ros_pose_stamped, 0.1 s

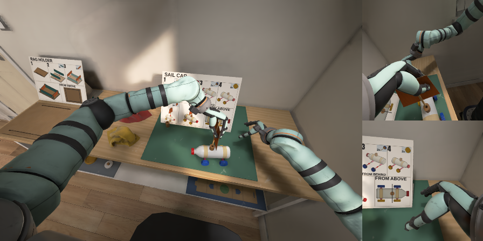R 559 -186 142, 27 58 -77, 91 -42 0, 75, tips 13 -5 104, 19 80 107, 5 84 105. L 443 -54 228, -46 -17 -87, -31 95 -2, 0, tips 12 -33 104, 20 -42 105, 5 -43 105. Base. Head 11 42. Camera 127 15 642, 65 15 -74, 20 -98 -2
right_pose: {position: {x: 0.5595, y: -0.1855, z: 0.1421}, orientation: {x: -0.792, y: -0.507, z: -0.287, w: 0.183}}
right_gripper: {position: 0.0750}
right_thumb: {thumb_x: 0.0131, thumb_y: -0.0055, thumb_z: 0.1045}
right_index: {index_x: 0.0195, index_y: 0.0802, index_z: 0.1069}
right_middle: {middle_x: 0.0053, middle_y: 0.0840, middle_z: 0.1054}
left_pose: {position: {x: 0.4431, y: -0.0543, z: 0.2277}, orientation: {x: 0.151, y: -0.956, z: 0.048, w: 0.248}}
left_gripper: {position: 0.0000}
left_thumb: {thumb_x: 0.0124, thumb_y: -0.0326, thumb_z: 0.1040}
left_index: {index_x: 0.0198, index_y: -0.0416, index_z: 0.1050}
left_middle: {middle_x: 0.0050, middle_y: -0.0435, middle_z: 0.1054}
base: {forward: 0.0000, left: 0.0000, turn_left: 0.000}
head: {pan: 0.198, tilt: 0.739}

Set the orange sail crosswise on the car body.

right_pose: {position: {x: 0.5595, y: -0.1857, z: 0.1421}, orientation: {x: -0.792, y: -0.507, z: -0.287, w: 0.183}}
right_gripper: {position: 0.0753}
right_thumb: {thumb_x: 0.0132, thumb_y: -0.0058, thumb_z: 0.1045}
right_index: {index_x: 0.0202, index_y: 0.0836, index_z: 0.1050}
right_middle: {middle_x: 0.0054, middle_y: 0.0846, middle_z: 0.1054}
left_pose: {position: {x: 0.4431, y: -0.0543, z: 0.2252}, orientation: {x: 0.151, y: -0.956, z: 0.048, w: 0.248}}
left_thumb: {thumb_x: 0.0144, thumb_y: -0.0452, thumb_z: 0.0992}
left_index: {index_x: 0.0178, index_y: -0.0348, index_z: 0.1021}
left_middle: {middle_x: 0.0049, middle_y: -0.0375, middle_z: 0.1020}
